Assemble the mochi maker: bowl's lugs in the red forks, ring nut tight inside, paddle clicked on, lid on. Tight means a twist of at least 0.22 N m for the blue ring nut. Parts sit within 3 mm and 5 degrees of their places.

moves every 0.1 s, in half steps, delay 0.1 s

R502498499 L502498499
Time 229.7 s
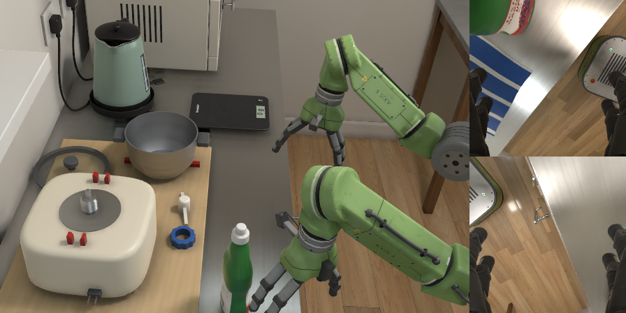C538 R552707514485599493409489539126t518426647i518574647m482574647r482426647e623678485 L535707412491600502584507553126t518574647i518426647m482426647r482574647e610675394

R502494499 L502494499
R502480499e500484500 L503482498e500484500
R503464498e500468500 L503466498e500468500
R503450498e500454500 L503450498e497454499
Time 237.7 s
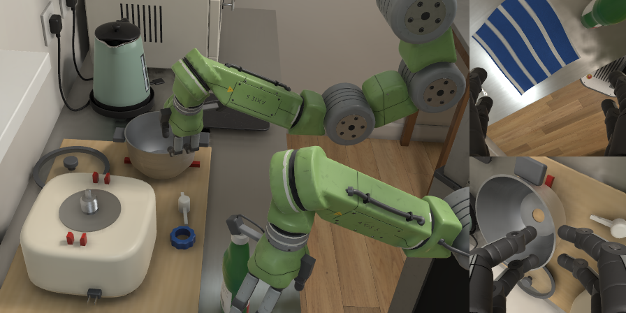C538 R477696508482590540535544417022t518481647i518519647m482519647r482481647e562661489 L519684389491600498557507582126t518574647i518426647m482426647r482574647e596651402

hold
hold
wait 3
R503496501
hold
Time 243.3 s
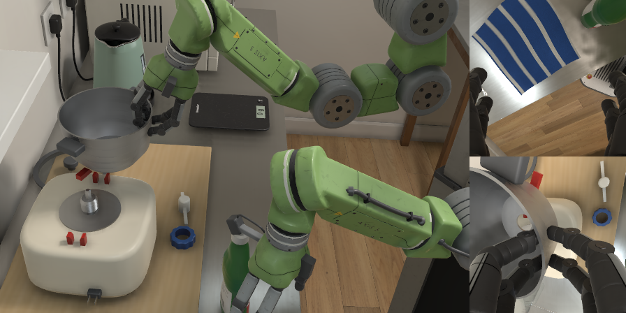C538 R466660472463593503593537499000t518492646i518506646m482506646r482493646e552647483 L519684389491600498557507582126t518574647i518426647m482426647r482574647e596652402

R471504448498448505500
R479502463498462505500
R490500478498478505500
R497496490500490504500
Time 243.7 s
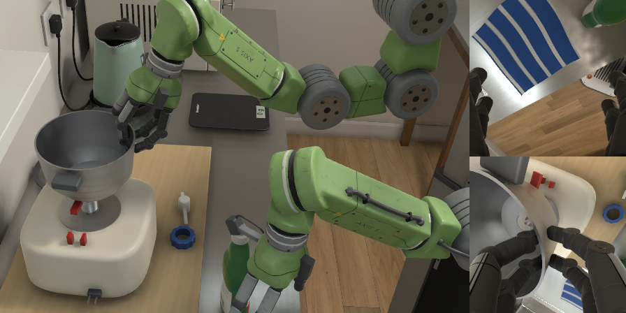C538 R460662462464593491588537529000t518492646i518506646m482506646r482493646e546647482 L519684389491600498557507582126t518574647i518426647m482426647r482574647e596652402

R503496496499496503500
R504494500497500504500
hold
hold
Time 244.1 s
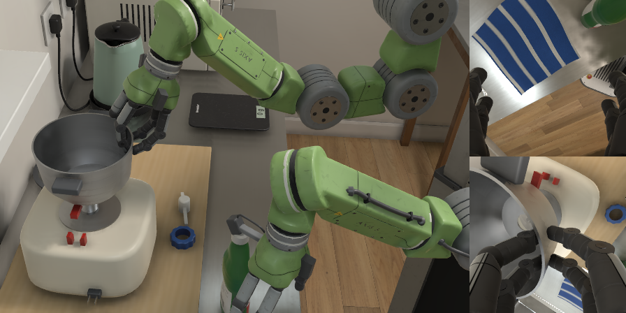C538 R460662461463592489587538532000t518492646i518506646m482506646r482493646e545647482 L519684389491600498557507582126t518574647i518426647m482426647r482574647e596652402

R503502501497500504500
R503508501e503506505
R503518501497500502500e506510503
R503526501495500503500
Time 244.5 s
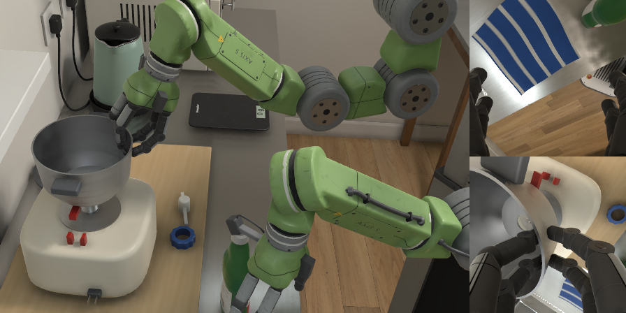C538 R459664461463592489587539531000t518492646i518506646m482506646r482493646e546648482 L519684389491600498557506582126t518574647i518426647m482426647r482574647e596651402

R501530502
R501530502
R503528501
R504528500
